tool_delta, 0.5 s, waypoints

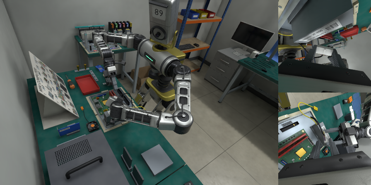R -65 596 722, 35 70 -62, 18 -70 -69, 28. L -50 644 664, -8 51 86, -91 -38 14, 51. Base. Camera 777, 8 64 76, 99 -13 0

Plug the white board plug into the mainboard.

R497499557501498500500 L500500500500500500490 B500500500
